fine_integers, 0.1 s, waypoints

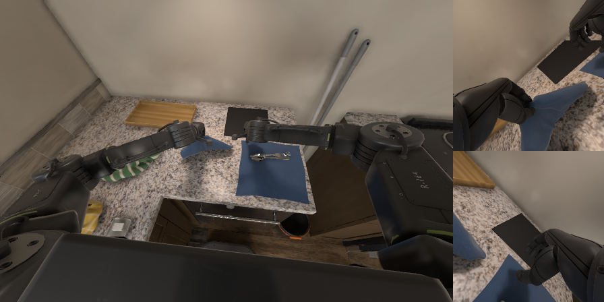R 591 -39 1012, 12 2 -99, 99 9 12, 35, tips 12 16 104, 18 63 105, 3 63 105, -10 63 102, -23 66 92. L 533 154 1048, 16 0 -99, -99 2 -16, 0, tips 13 -38 103, 17 -49 105, 4 -46 104, -11 -43 102, -23 -44 92. Base. Head 6 54. Camera 127 8 1541, 58 6 -81, 10 -100 0
59058,-3949,101197,20633,22596,1414,3462,1236,1599,10423,1760,6317,10521,325,6324,10533,-1045,6336,10235,-2307,6552,9213,53315,15404,104778,-21164,21574,-1791,0,1302,-3761,10273,1713,-4878,10521,404,-4639,10445,-1092,-4263,10192,-2304,-4443,9168,0,0,0,998,9484

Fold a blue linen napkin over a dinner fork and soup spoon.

59095,-3924,101159,20537,22717,1416,3485,1254,1635,10426,1756,6286,10518,329,6290,10528,-1042,6345,10233,-2301,6507,9211,53374,15492,105758,-20940,21476,-2087,0,1560,-5799,9167,1676,-3467,9901,423,-4040,10141,-1090,-4315,10189,-2280,-4600,9167,57,-3,2,967,9481
